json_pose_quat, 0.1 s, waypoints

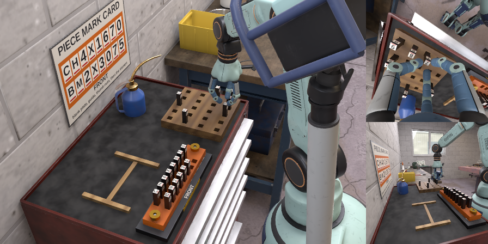R 289 -243 98, 0 0 -100, 0 100 0, 20, tips 0 -18 146, 16 9 147, -16 9 147. Base. Camera -55 838 933, 32 -70 -64, -92 -40 -2
{"arm": {"position": [0.289, -0.243, 0.098], "rotation": [0.001, 0.002, -1.000, -0.002], "gripper": 0.020, "thumb": [0.000, -0.018, 0.146], "index": [0.016, 0.009, 0.147], "middle": [-0.016, 0.009, 0.147]}, "base": [0.000, 0.000, 0.000]}

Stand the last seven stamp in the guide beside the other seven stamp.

{"arm": {"position": [0.289, -0.243, 0.095], "gripper": 0.019, "thumb": [0.000, -0.016, 0.146], "index": [0.014, 0.008, 0.147], "middle": [-0.013, 0.007, 0.146]}, "base": [-0.001, 0.000, 0.000]}
